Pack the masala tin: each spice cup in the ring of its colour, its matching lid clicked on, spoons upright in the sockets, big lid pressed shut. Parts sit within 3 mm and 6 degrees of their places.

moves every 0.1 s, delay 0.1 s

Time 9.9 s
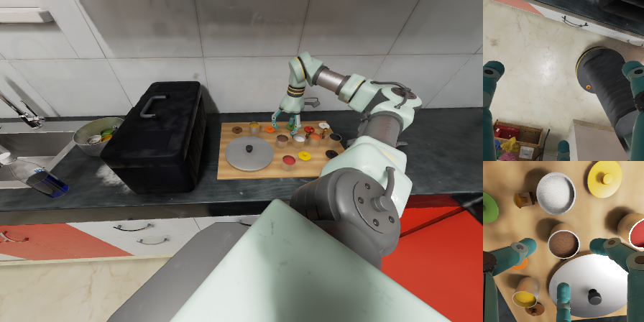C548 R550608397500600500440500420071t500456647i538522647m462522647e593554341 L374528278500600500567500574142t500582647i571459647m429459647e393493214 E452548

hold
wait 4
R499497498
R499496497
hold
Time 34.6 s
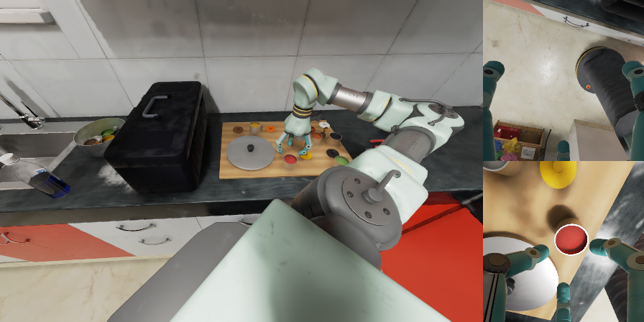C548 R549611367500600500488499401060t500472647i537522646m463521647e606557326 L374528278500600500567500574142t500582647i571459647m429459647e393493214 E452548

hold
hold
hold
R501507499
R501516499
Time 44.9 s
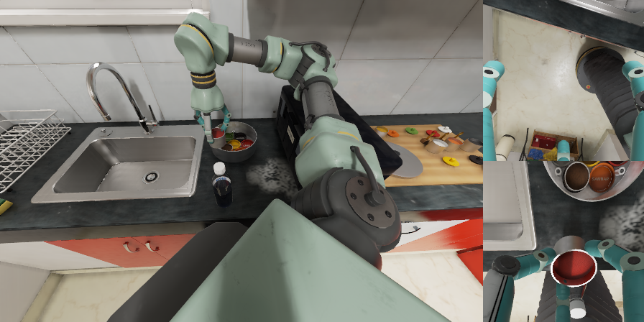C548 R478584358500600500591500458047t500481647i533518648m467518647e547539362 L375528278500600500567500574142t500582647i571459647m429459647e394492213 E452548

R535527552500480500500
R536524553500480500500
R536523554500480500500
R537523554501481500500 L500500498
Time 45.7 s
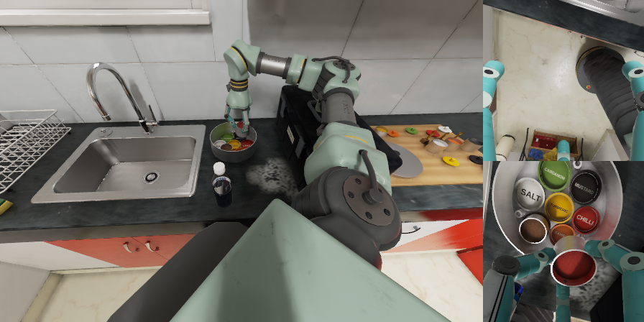C548 R499600392500600499600500498047t500481647i533518648m467518647e562546359 L375528278500600500567500574142t500582647i571459647m429459647e393492213 E452548

R516521522
R509516511
hold
hold
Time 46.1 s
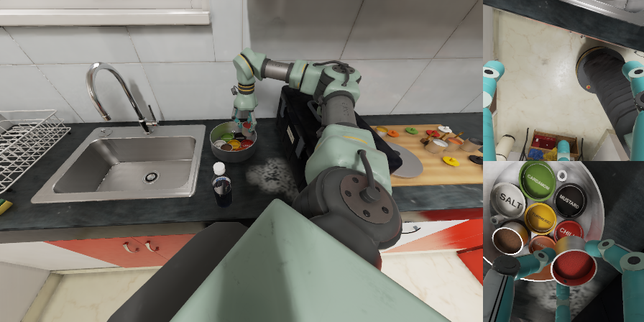C548 R504606398500600500600500505047t500481647i533518648m467518647e563548359 L375528278500600500567500574142t500582647i571459647m429459647e393492213 E452548

hold
hold
R499509498
R498520497
R498533497
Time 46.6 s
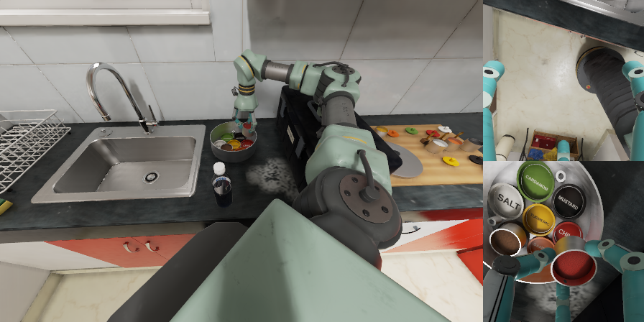C548 R504608398500600500600500505047t500481647i533518648m467518647e563549359 L375528278500600500567500574142t500582647i571459647m429459647e393492213 E452548

R498538497
R499536498
R500529498
R500522498
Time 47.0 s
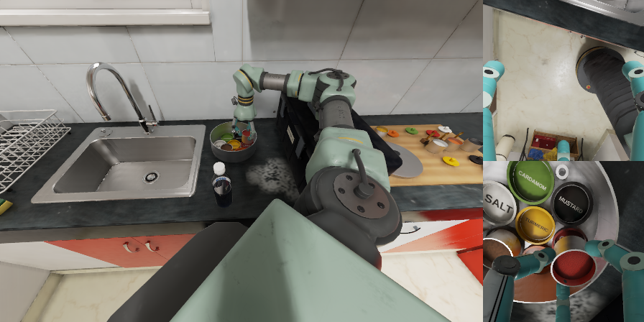C548 R503619397500600500600500505047t500481647i533518648m467518647e562553359 L375528278500600500567500574142t500582647i571459647m429459647e393492213 E452548

R500516498
R500510498
hold
hold
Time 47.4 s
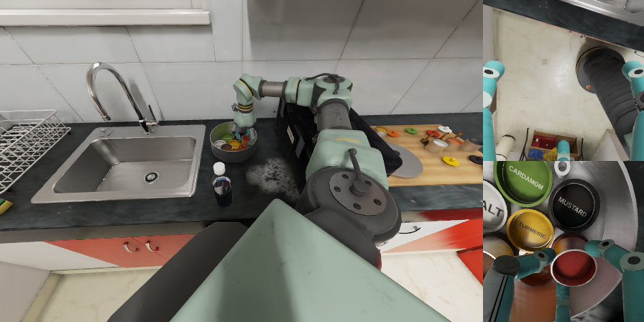C548 R503625397500600500600500505047t500481647i533518648m467518647e562554359 L375528278500600500567500574142t500582647i571459647m429459647e393492213 E452548

R501500499
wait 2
Rt500490499i506503500m494503500
Rt500492497i509505500m491505500
Rt500492497i511507500m489507500
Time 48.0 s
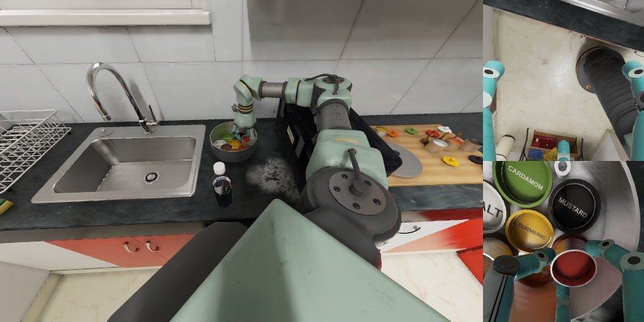C548 R503625398500600500600500505052t500477646i534519648m465519647e562554360 L375528278500600500567500574142t500582647i571459647m429459647e394493214 E452548

Rt500493500i506504500m495504500
Rt500496502i502502500m498502500
Ri498500500m502500500
Rt500501501i495498499m505498499
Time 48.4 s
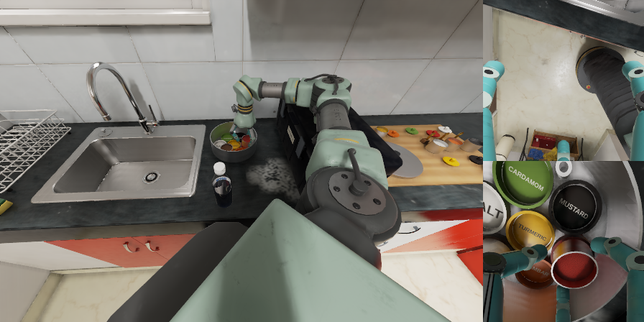C548 R503625397500600500600500506065t500469646i539522648m461522647e562554359 L375528278500600500567500574142t500582647i571459647m429459647e394492213 E452548

Ri493497499m507497499
Ri492496499m507497499
Ri497498500m504498500
Ri501500501m500500501
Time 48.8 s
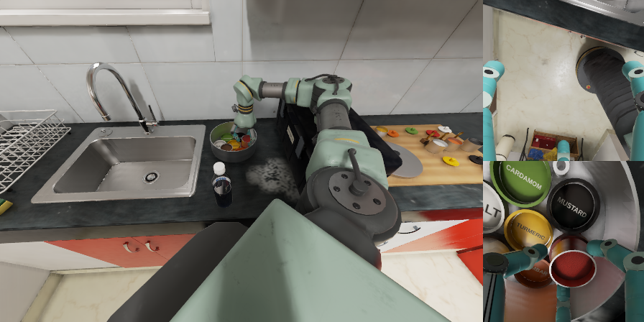C548 R503625397500600500600500505056t500470647i533519647m466519647e562554359 L375528278500600500567500574142t500582647i571459647m429459647e393492213 E452548

Ri504502501m497501501
Ri506503501m495502501
Ri504502500
R500496498t500501500i501501499m498501499
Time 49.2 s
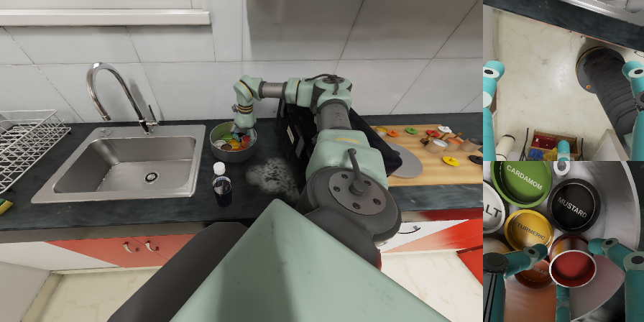C548 R503625397500600500600500505061t500470647i538521648m462521648e562554359 L375528278500600500567500574142t500582647i571459647m429459647e393492213 E452548

R500485499i499501499m501501499
R500470498i499501498m502501498
R497453493i499500499m501501499
R492442486500501500500
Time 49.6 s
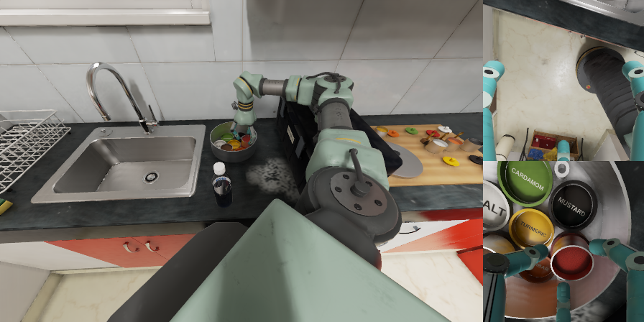C548 R503619397500600500600500505059t500471647i536521646m464521646e563552359 L375528278500600500567500574142t500582647i571459647m429459647e393492213 E452548

R482444471500503500500i501500500m499500500
R473452458500505500500t500501500
R466462447500506500500
R464467442500507499500
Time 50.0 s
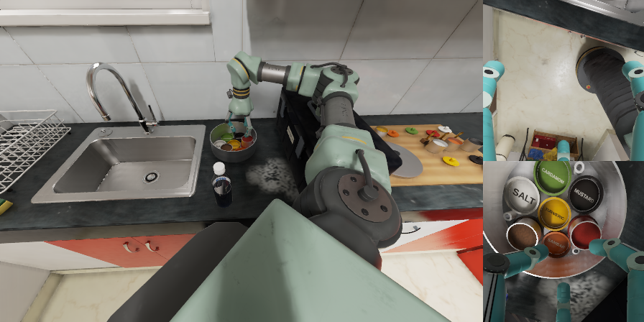C548 R496603387499600501600501501059t500472646i537521646m463521646e561547360 L375528278500600500567500574142t500582647i571459647m429459647e393492213 E452548

R463469440500507500500
R463469440499507500500
R463468440499507500500e465484507
R463467440499508500500e461480506
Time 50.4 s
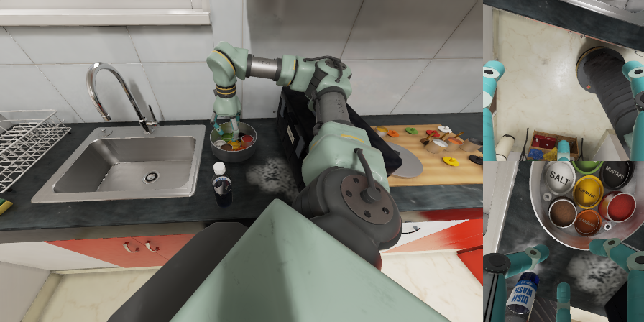C548 R484594369500600500600500494059t500472646i537521646m463521646e554544361 L375528278500600500567500574142t500582647i571459647m429459647e394492213 E452548

R464464441500507500500e457479505
R465461443500507500500
R467456447500506500500
R470455450499506500500
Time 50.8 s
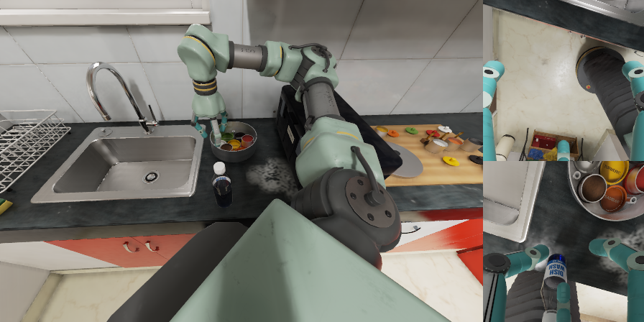C548 R473582352500600501599500486059t500472646i537521646m463521646e541537363 L375528278500600500567500574142t500582647i571459647m429459647e394492214 E452548

R475459458499505500500
R481467467499504500500
R488478479500503500500
hold
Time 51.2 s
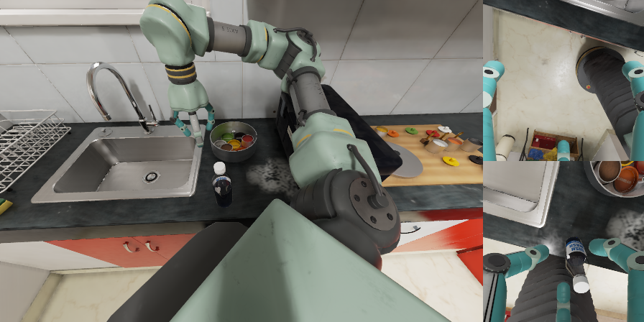C548 R466572341500600500598500481059t500472646i537521646m463521646e531530362 L375528278500600500567500574142t500582647i571459647m429459647e394492214 E452548

hold
hold
hold
hold
B497498500
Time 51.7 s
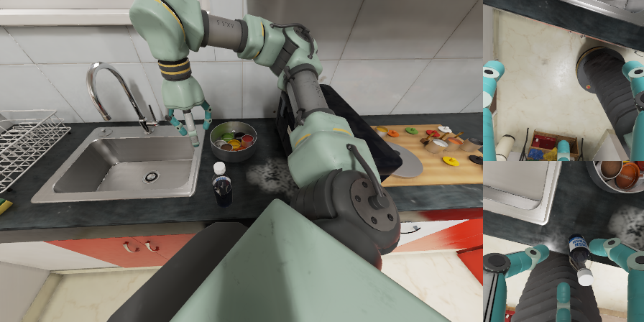C548 R466570340500600500598500480059t500472646i537521646m463521646e530529362 L375528278500600500567500574142t500582647i571459647m429459647e394492214 E452548

B492494500
B486488500
B481484500
B475479500
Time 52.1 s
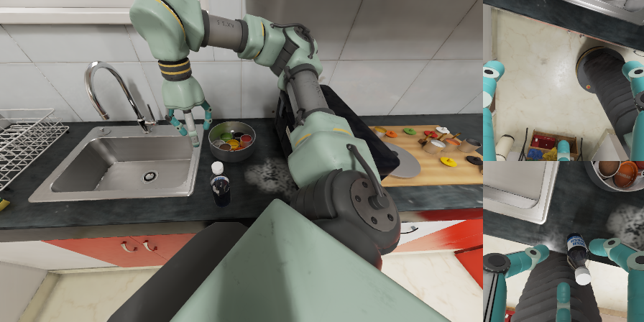C548 R466570339500600500598500481059t500472646i537521646m463521646e533529362 L375528278501600500567500574142t500582647i571459647m429459647e397492213 E452548

B470475500
B465471500
B461468500
B457464500
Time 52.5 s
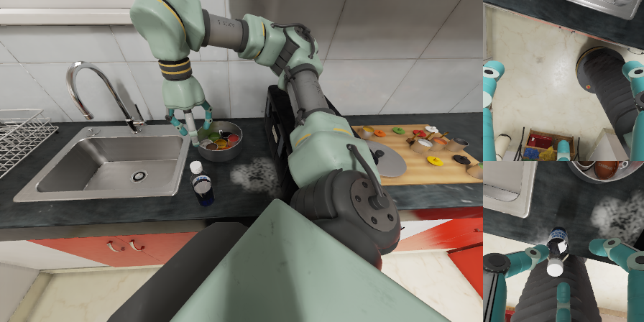C548 R466570340500600500598500480059t500472646i537521646m463521646e534529361 L375528278500600500567500574142t500582647i571459647m429459647e397492213 E452548

B454461500
B450458500
B447456500
B445455500
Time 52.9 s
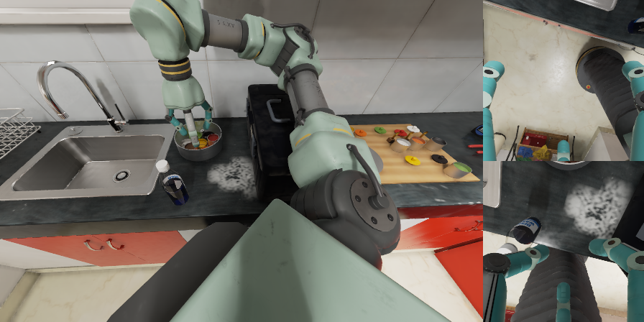C548 R466570340500600500598500481059t500472646i537521646m463521646e535529361 L375528278500600500567500574142t500582647i571459647m429459647e398492213 E452548

B444454500
B444453500
B444453500
B443453500
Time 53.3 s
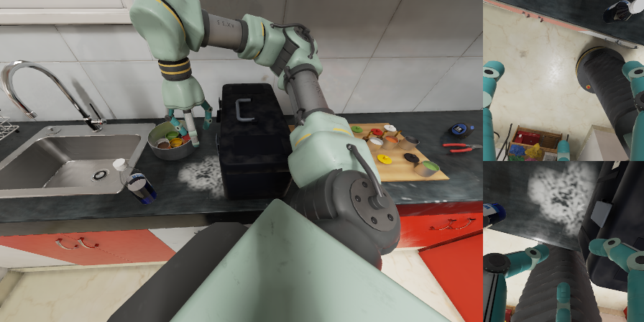C548 R466570340500600500598500481059t500472646i537521646m463521646e534529362 L375528278500600500567500574142t500582647i571459647m429459647e398492214 E452548

B444453500
B446455500
B448457500
B450459500
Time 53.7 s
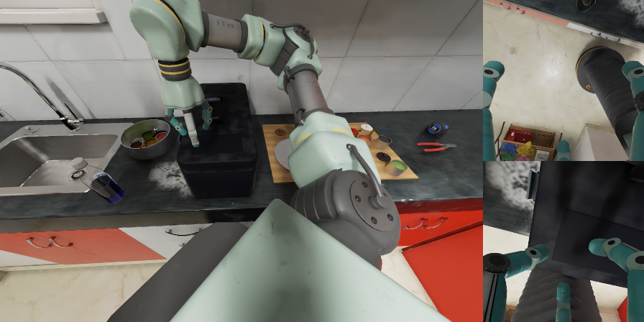C548 R465570340500600500598500481059t500472646i537521646m463521646e533529361 L375528278500600500567500574142t500582647i571459647m429459647e397492213 E452548

B454461500
B458465500
B462468500
B466472500
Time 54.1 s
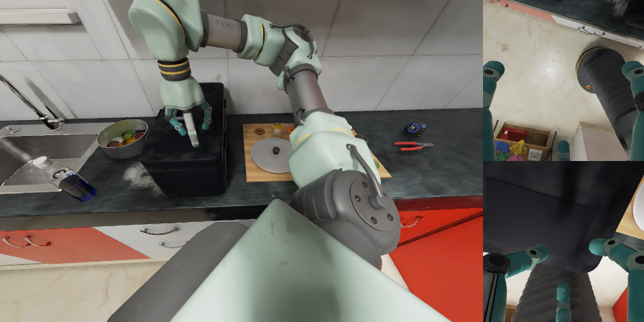C548 R465570340500600500598500481059t500472646i537521646m463521646e531529361 L374528278500600500567500574142t500582647i571459647m429459647e395493214 E452548

B470476500
B476480500
B481484500
B487489500
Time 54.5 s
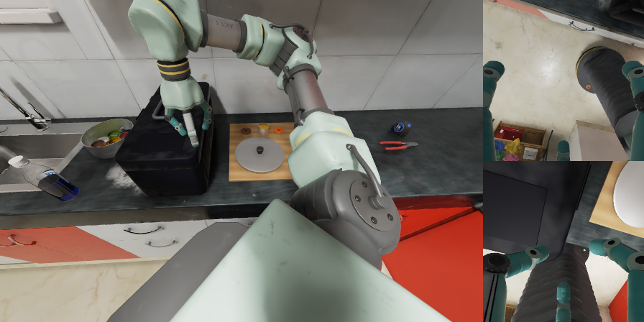C548 R465570340500600500598501481059t500472646i537521646m463521646e530529362 L374528278500600500567500574142t500582647i571459647m429459647e394493214 E452548

B493494500
hold
hold
hold
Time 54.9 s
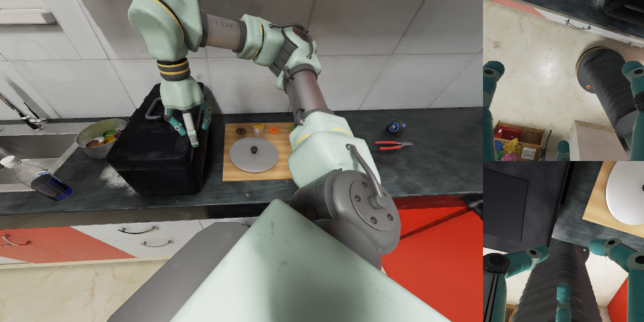C548 R465571340500600500598500481059t500472646i537521646m463521646e529529362 L374528278500600500567500574142t500582647i571459647m429459647e393493214 E452548

hold
hold
hold
hold
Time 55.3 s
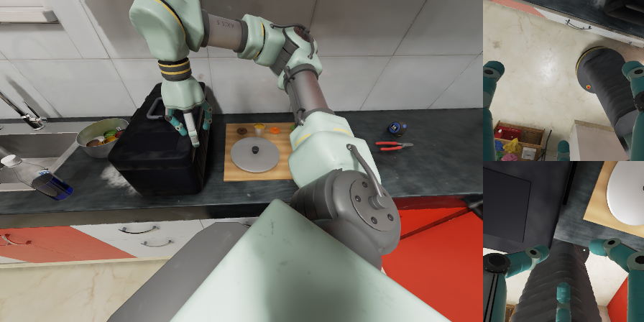C548 R466570340500600500598500481059t500472646i537521646m463521646e530529362 L375528278500600500567500574142t500582647i571459647m429459647e394492214 E452548

hold
hold
hold
hold
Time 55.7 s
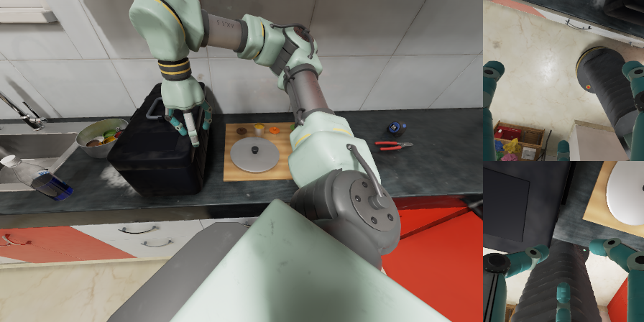C548 R466570340500600500598500481059t500472646i537521646m463521646e530529362 L375528278500600500567500574142t500582647i571459647m429459647e394492214 E452548

hold
R513503505500501500500
R526507511500503500500
R543513520500505500500
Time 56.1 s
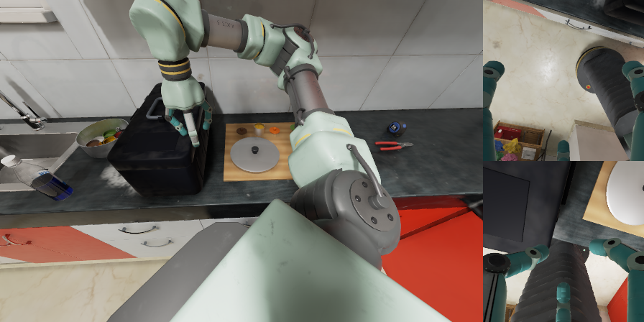C548 R467571341500600500598500480059t500472646i537521646m463521646e533530362 L375528278500600500567500574142t500582647i571459647m429459647e394492214 E452548

R556516526500506500500
R564519529500506500500
R567520530500507500500
R568520530500507500500
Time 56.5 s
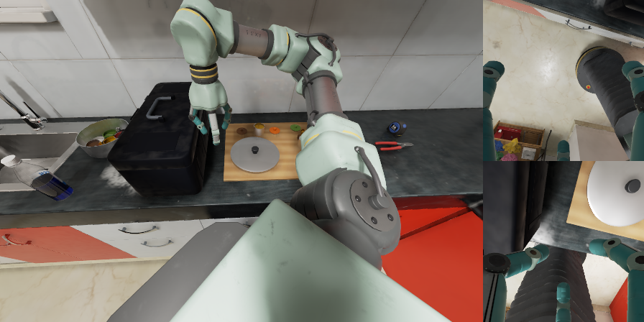C548 R483576349499600500597501474059t500472646i537521646m463521646e554536361 L375528278500600500567500574142t500582647i571459647m429459647e394492213 E452548

R568520531500507500500
R567520531500507499500
R567520531500507499500
R567520530500507499500
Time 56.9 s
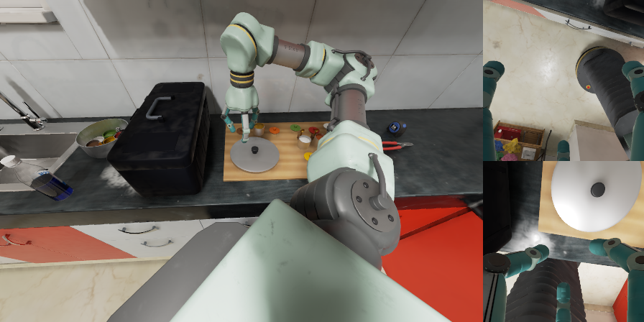C548 R504583359499600500594501467059t500472646i537521646m463521646e574543354 L375528278500600500567500574142t500582647i571459647m429459647e394492214 E452548

R568520530501507500500
R568520530501507500500
R568520531501507499500
R568520531500507499500
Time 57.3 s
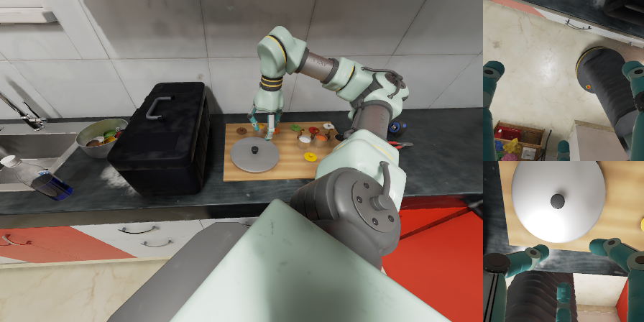C548 R525590369499600500592501460059t500472646i537521646m463521646e590551344 L374528278500600500567500574142t500582647i571459647m429459647e393492214 E452548

R567520531500507499500
R568520531500507499500e526515473
R568520531501507499500
R568520530501507499500
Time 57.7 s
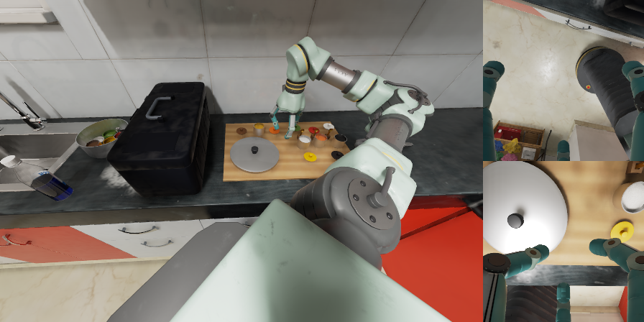C548 R546596379499600499588500453059t500472646i537521646m463521646e599556335 L374528278500600500567500574142t500582647i571459647m429459647e393493214 E452548

R568520530501507500500
R568520530501507500500
R568520531501507500500e505504494
R567520531501507499500e501503499
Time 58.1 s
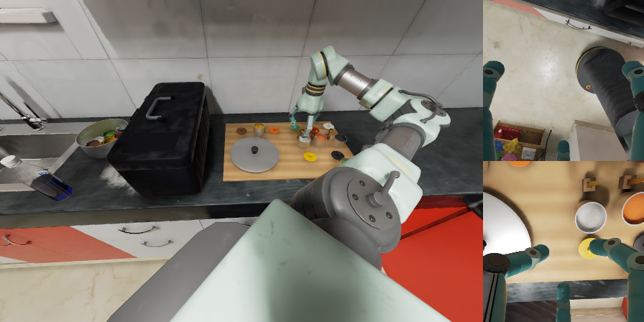C548 R566603389499600500584501447059t500472646i537521646m463521646e603557330 L374528278500600500567500574142t500582647i571459647m429459647e393493214 E452548

R565519530501507499500e497502504
R556516525501506499500e495500507
R544512519e495499506
R527507511501503499500e495499507
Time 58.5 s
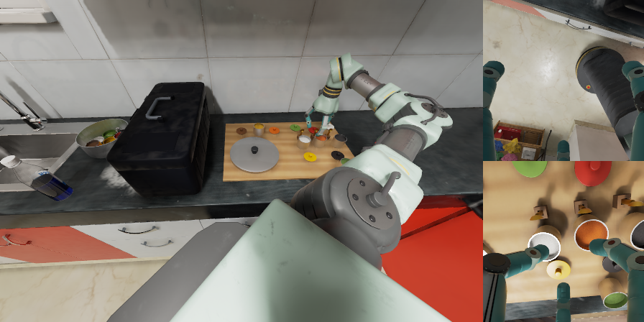C548 R586610399499600500580500441059t500472646i537521646m463521646e603558331 L374528278500600500567500574142t500582647i571459647m429459647e393493214 E452548

R514502505
hold
hold
hold
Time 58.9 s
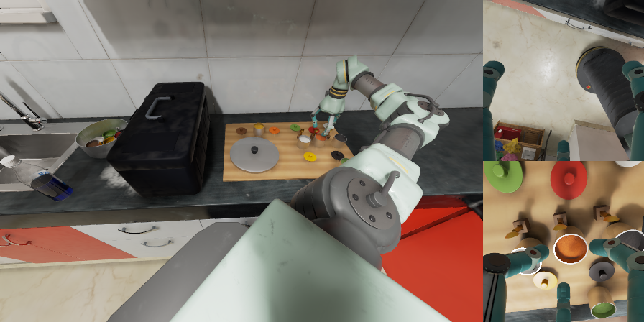C548 R591611401500600500579500439059t500472646i537521646m463521646e602558331 L374528278500600500567500574142t500582647i571459647m429459647e393493214 E452548

hold
R499507499
R498516499
R498525499
R499528499
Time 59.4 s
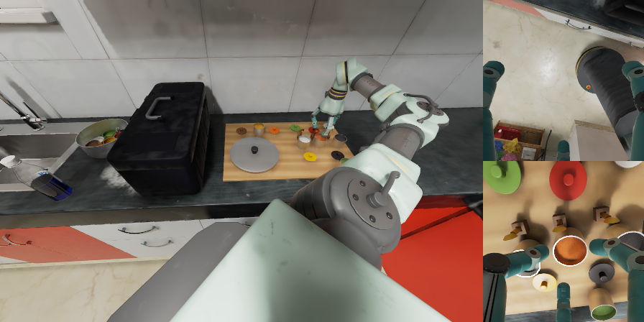C548 R590614401500600500579500439059t500472646i537521646m463521646e602558331 L374528278500600500567500574142t500582647i571459647m429459647e393493214 E452548

R500526499
R500521498
R500513498
hold
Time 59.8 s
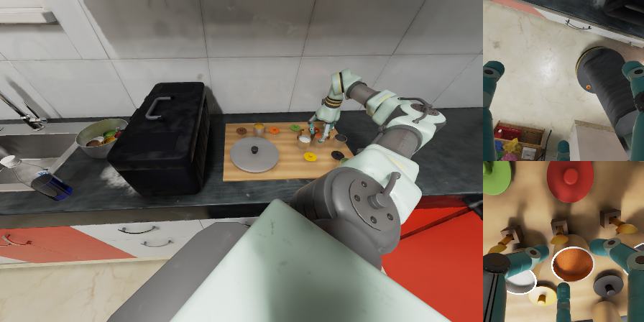C548 R590622401500600500579500439059t500472646i537521646m463521646e602560331 L374528278500600500567500574142t500582647i571459647m429459647e393493214 E452548

hold
hold
hold
Rt500509500i494497500m506497500
hold
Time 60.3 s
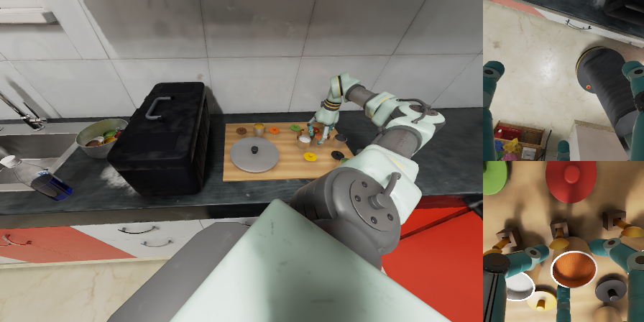C548 R590624401500600500579500439059t500472646i537521646m463521646e602560331 L374528278500600500567500574142t500582647i571459647m429459647e393493214 E452548

hold
Ri495497500m505497500
Rt500502500i493496500m507496500
Rt500503500i490495500m509495500
Ri489495500m510495500
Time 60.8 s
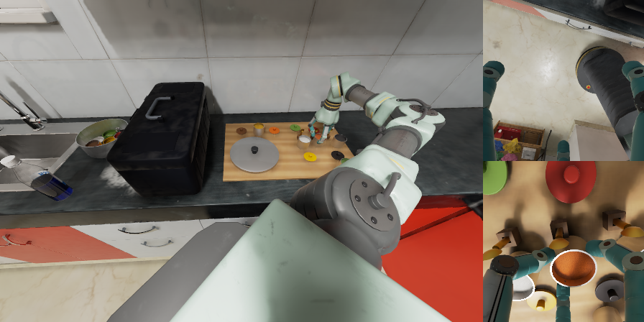C548 R590623401500600500579500439048t500480647i533518647m467518647e602560331 L374528278500600500567500574142t500582647i571459647m429459647e393493214 E452548

Rt500504499i487494498m511495499
Rt500505498i486494496m513495497
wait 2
R500485499
R500470499e499498501
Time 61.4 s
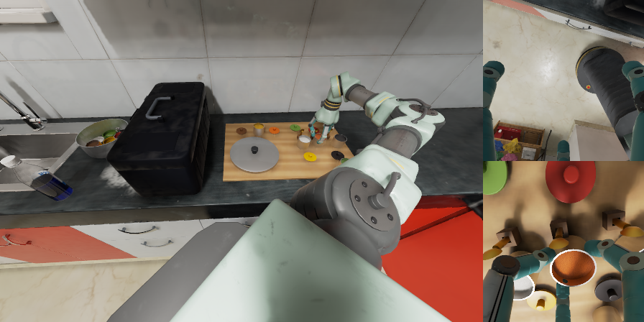C548 R591623401500600500579500439047t500480647i533518648m467518648e602560331 L374528278500600500567500574142t500582647i571459647m429459647e393493214 E452548

R499450498t500501499i498500498m502500498
R496437496i497501497m502501497
R482437489t500502497i496502497m502502497
R466445482500501500500t500503497i493500497m505501497
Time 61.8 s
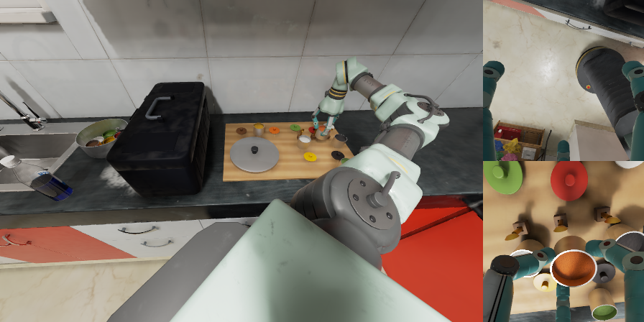C548 R589607400500600501579500439049t500480646i533520646m466519646e602557331 L374528278500600500567500574142t500582647i571459647m429459647e393492214 E452548

R451458474499502500500t500503498i491498498m508499498
R442468469499503500500t500503500i490495499m511496499
R438475466499504500500
R435477465500504500500
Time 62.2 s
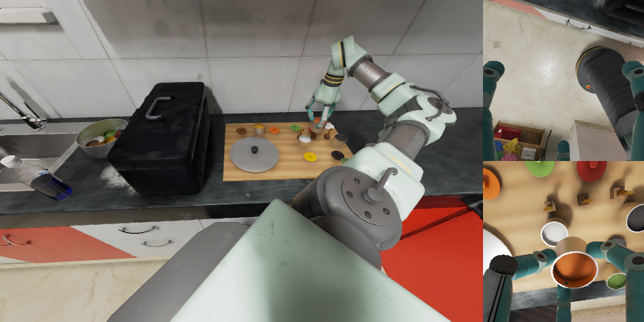C548 R573595393500600500578500437047t500481646i533519646m467520646e603554331 L374528278500600500567500574142t500582647i571459647m429459647e393492214 E452548

R435478465500504500500
R434479465
R434479464499503501500
R434479464499504501500
